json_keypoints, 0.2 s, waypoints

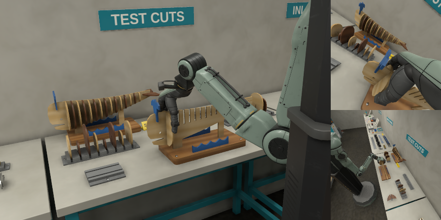R 411 357 937, 2 8 -100, 92 39 5, 92, tips 20 1 149, 27 120 149, 6 103 149, -16 107 145. Base. Camera -574 341 1307, 95 2 -31, 1 -100 -5
{"arm": {"points": [408.4, 347.7, 1056.4, 359.8, 335.6, 934.0, 462.5, 378.6, 939.7], "thumb": [19.9, 0.9, 148.6], "index": [27.2, 119.9, 148.8], "middle": [5.6, 103.2, 148.9], "ring": [-15.7, 106.6, 145.1]}, "base": [0.0, 0.0, 0.000]}

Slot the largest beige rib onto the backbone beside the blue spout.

{"arm": {"points": [409.2, 347.7, 1071.3, 359.3, 335.1, 948.7, 464.9, 379.4, 954.8], "thumb": [19.9, -1.2, 148.6], "index": [27.2, 122.4, 148.8], "middle": [5.6, 107.2, 148.9], "ring": [-15.7, 110.6, 145.1]}}
